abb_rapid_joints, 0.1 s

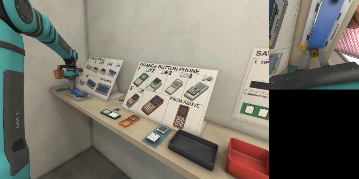R joints -27 11 99 0 71 -73, 671 315 51, -1 -1 -100, -98 -18 1, 26. Camera -39 -373 319, 92 28 -28, 30 -95 5
MoveAbsJ [-27.5,10.5,98.7,-0.3,71.0,-72.9], vmax, fine, tool0;
g_MoveTo 25.8;

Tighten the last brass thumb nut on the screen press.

MoveAbsJ [-27.5,10.6,98.8,-0.2,70.7,-39.4], vmax, fine, tool0;
g_MoveTo 20.7;
